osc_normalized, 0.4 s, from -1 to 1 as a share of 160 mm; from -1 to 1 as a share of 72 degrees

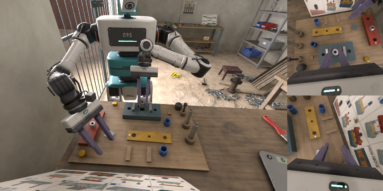R 620 -87 938, 26 43 -86, 85 -53 0, 56. L 417 70 981, 49 -7 -87, -13 -99 0, 27. Base. Camera 920 21 1390, -80 8 -60, 8 100 3

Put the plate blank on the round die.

[-0.356, 0.007, -0.050, 0.000, -0.002, 0.018, 0.12, 0.006, 0.000, -0.109, 0.001, -0.006, 0.000, 0.75, 0.000, 0.000, 0.000]
